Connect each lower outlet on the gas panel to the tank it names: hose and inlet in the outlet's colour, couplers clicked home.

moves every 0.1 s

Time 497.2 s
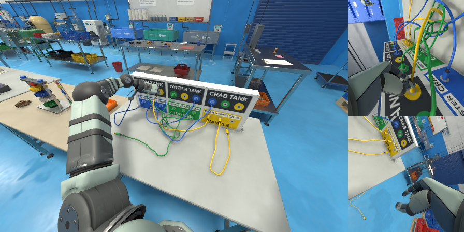C541 R617570276521598497515500599011t513523604i513556605m505536562r491534555e548505227 L472593410528567568405508532000t517468604i514454606m505462553r492464547e436546327 E535541

L506503513
L506503513
L506503513
hold
L505503513
hold
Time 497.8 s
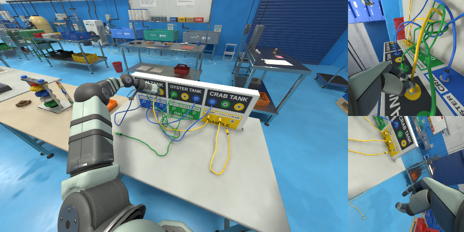C541 R617570276521598497515499599011t513523604i513556605m505536562r491534555e548505227 L472593411528567568406508532000t517468604i514454606m505462553r492464547e436547328 E535541

L505504513
hold
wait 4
L503502506t501468482i507534478
L500501500t499483492i503518490m500501504r500501503
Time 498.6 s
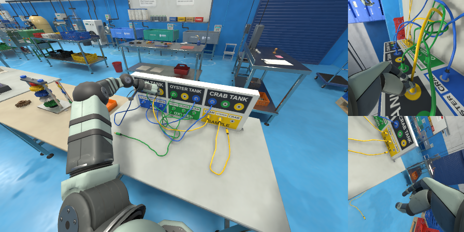C541 R617570276521598497515500599011t513523604i513556605m505536562r491534555e548505226 L472593410528567569405508531000t516468604i514454606m505462553r492464547e436546326 E535541

L500501500t497502499i500498498m500500505r500501504
L500500500t497509501i499490500m500501508r500501505
L500499500t496509500i498489500r500501505
Lt497508501i498490501m500501503r500501504
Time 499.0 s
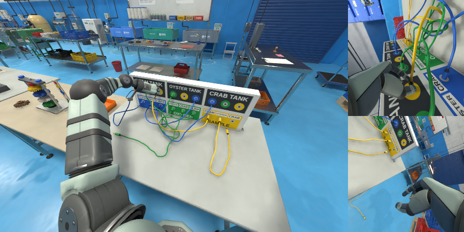C542 R617570276521598497515500599011t513523604i513556605m505536562r491534555e547504224 L471593409528567569405508531010t513476604i513445605m505463561r492466554e435544323 E535541

L500496498t499503500i499496500m500500502
L501492497i500501500
L503486496t500499500
L507481495499499500500t500499500
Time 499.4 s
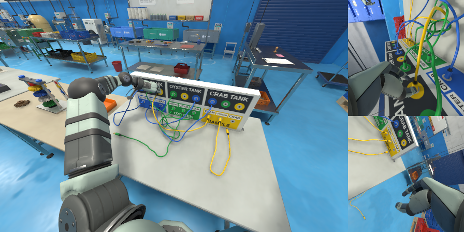C542 R617570275521598497515500599011t513523604i513556605m505536562r491534555e547504224 L472589408528567569405508531012t512478604i512444605m505463562r492467555e435542323 E535541

L515478492499499501500
L524480488499499501500
L534485483498498501500
L542490480497498501500
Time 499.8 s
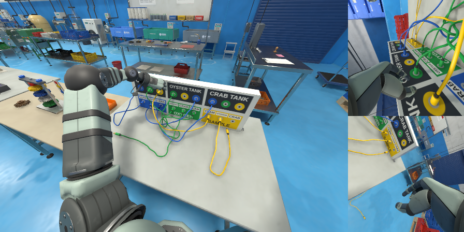C542 R617570275521598497515500599011t513523604i513556605m505536562r491534555e547504224 L484583403525569568404507528011t512477604i513444605m505463562r492467555e442532319 E535541

L548494478498498502500
L551497477498498502500
L551498477498498501500
L551499477498498501500
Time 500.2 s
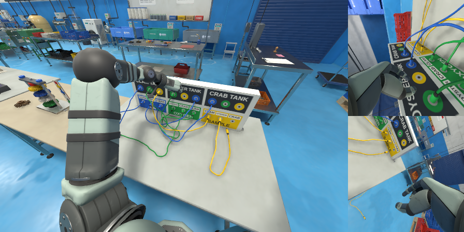C542 R617570275521598497515500599011t513523604i513556605m505536562r491534555e546504224 L505582395522572566403506525011t512477604i513444605m505463562r492467555e458521312 E535541

L551499477498498501500
L553498477498498501500e531491486
L552498477497498501500
L552499477
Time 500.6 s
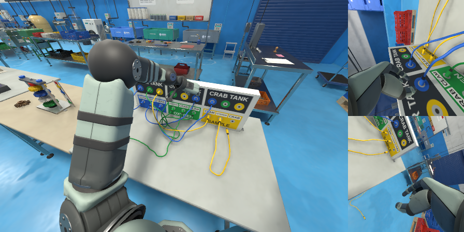C542 R617570275521598497515500599011t513523604i513556605m505536562r491534555e546504225 L527582386519574564403506522011t512477604i513444605m505463562r492467555e471517306 E535541

L552499477498499501500
L552499477498498501500
L551500477498498501500
L550502478498498501500
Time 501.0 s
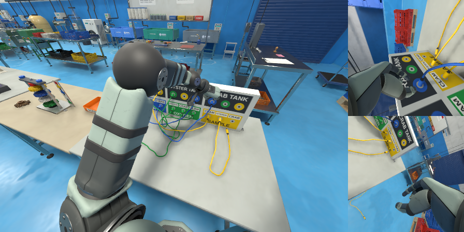C542 R617570275521598497515500599011t513523604i513556605m505536562r491534555e546504225 L550582377516577562402505520011t512477604i513444605m505463562r492467555e485517300 E535541

L548508479497498501500
L545516481497498501500
L541526483498498501500
L537535484498498500500
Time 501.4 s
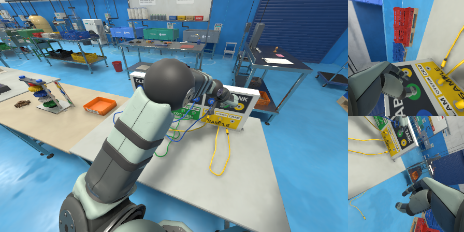C542 R617570275521598497515500599011t513523604i513556605m505536562r491534555e546504225 L569591369513580559401504517011t512477604i513444605m505463562r492467555e497522297 E535541

L532542485498499500500e521524508
L527543488498499500500e514525515
L520545491498498501500e512526517
L514543494498498501500
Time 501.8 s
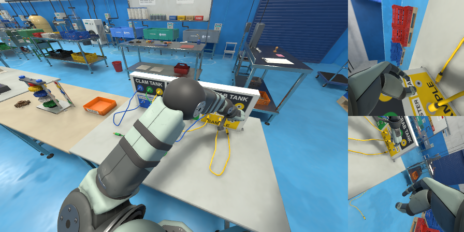C542 R617570275521598497515500599011t513523604i513556605m505536562r491534555e546504224 L579610365511582556401504514011t512477604i513444605m505463562r492467555e504532301 E535541

L508539496
L504536497499499500500
L500528499
L499521500
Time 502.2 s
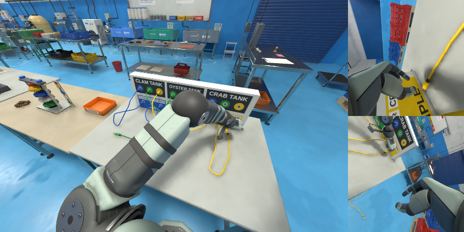C542 R617570275521598497515500599011t513523604i513556605m505536562r491534555e546504225 L581624364510583555401503512011t512477604i513444605m505463562r492467555e508541304 E535541

L498513500500500500500
L498507499
L499502499
hold
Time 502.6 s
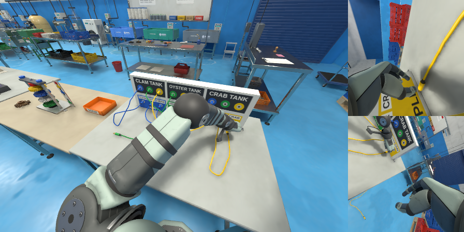C542 R617570275521598497515500599011t513523604i513556605m505536562r491534555e546504225 L581628364510583555401503512011t512477604i513444605m505463562r492467555e509544305 E535541

hold
L499499500
hold
L499501500
L500505501
L500511502
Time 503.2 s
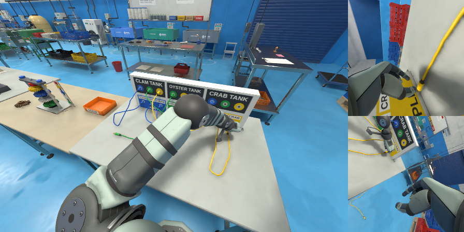C542 R617570275521598497515500599011t513523604i513556605m505536562r491534555e546504225 L581629365510583555401503512011t512477604i513444605m505463562r492467555e510545306 E535541

L500517502501499500500
L500518502
L500516500
L499512500
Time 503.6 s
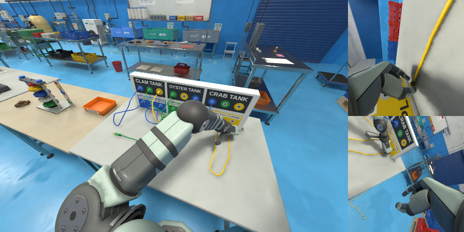C542 R617570275521598497515500599011t513523604i513556605m505536562r491534555e546504224 L581637365509582556401503511011t512477604i513444605m505463562r492467555e511550307 E535541

L499507499
L499503499
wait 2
Lt501500500
L499500500
L498500501
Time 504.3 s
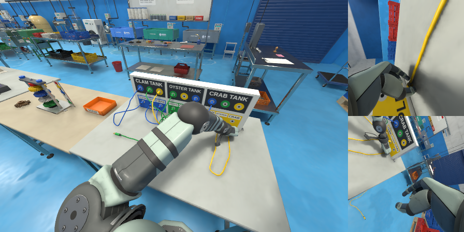C542 R617570275521598497515500599011t513523604i513556605m505536562r491534555e546504225 L582638365509582556401503511011t512477604i513444605m505463562r492467555e512552308 E535541

hold
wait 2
Lt501497500i500503500
Lt501496500i501504500
Li501505500
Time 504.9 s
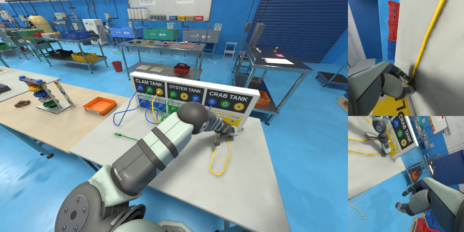C542 R617570275521598497515500599011t513523604i513556605m505536562r491534555e546504225 L581638366509582556401503511008t512475604i513446605m505463563r492467555e511552308 E535541

Lt501496500i501505500
Lt501496500i500504500
Lt500496500i500505500
Lt500496500i500505500
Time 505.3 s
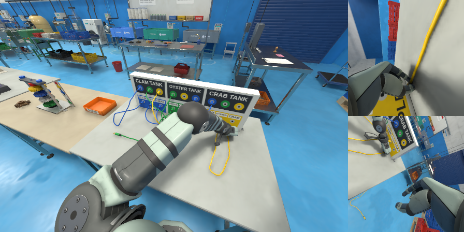C542 R617570275521598497515500599011t513523604i513556605m505536562r491534555e546504225 L581638365509582556401503511002t512472604i513451606m505463563r492467555e511552308 E535541

Lt501499500i500501500
Lt501492498i501508497m500500499
Lt502485494i503516493m500500497r500500498
Lt503479491i504521490
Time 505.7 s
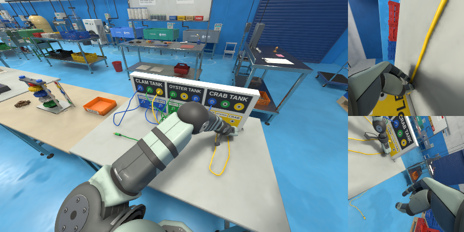C542 R617570275521598497515500599011t513523604i513556605m505536562r491534555e546504225 L581638365509582556401503511000t512470604i513453605m505463561r492467555e511552308 E535541

Lt503479491i504521490m500500497r500500497
Lm500500497
Lr500500498
Lm500500497r500500498
hold
Lm500500497r500500498
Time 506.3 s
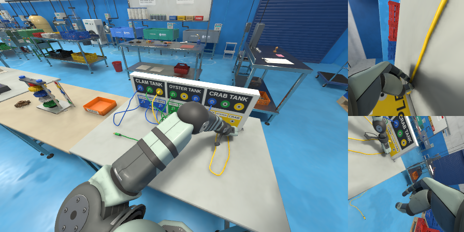C542 R617570275521598497515500599011t513523604i513556605m505536562r491534555e546504225 L581638366509582556401503511000t512469604i514453605m506463556r492466550e511552308 E535541

hold
L498498498t503479491i504522489m500500498r500499498
L498493496
L498487493t502482493i503519492m500499498e495490501
L498478490501501499500t502488496i502513495r500499499e491482500
